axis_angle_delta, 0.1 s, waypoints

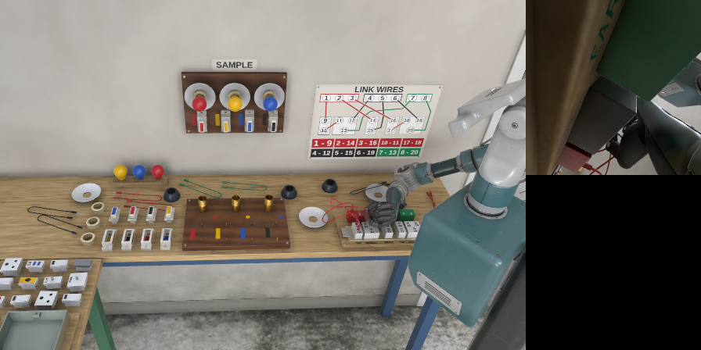R 404 -161 921, 43 88 -18, -90 44 0, 0, tips 17 39 107, 19 53 109, 6 45 63, -10 43 56, -22 42 51. Base. Camera -174 769 1916, 59 -51 -63, -63 -77 3

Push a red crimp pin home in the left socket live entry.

position: 0.0 0.0 -0.6; rotation: -0.97 0.26 0.00 0.5; gripper: 0.1; thumb: 0.5 2.8 -2.3; index: 0.7 -2.6 -2.3; ring: 0.0 0.0 0.0; little: 0.0 0.0 0.0
base: 0.0 0.0 0.0
